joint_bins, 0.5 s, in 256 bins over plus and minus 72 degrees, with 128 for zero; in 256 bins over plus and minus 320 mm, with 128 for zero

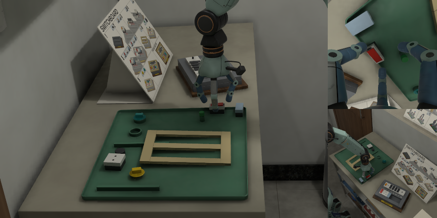R joints 19 20 119 5 33 -52, 378 -137 52, 0 1 -100, 88 48 0, 66, tips 0 -41 147, 36 20 147, -35 20 147. Torso joints 267. Base. Camera 293 1327 770, 15 -88 -45, -99 -12 -9

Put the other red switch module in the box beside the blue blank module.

128 132 129 129 124 127 74 128 133 128 124 126 128 132 126 128 128 128 128 128
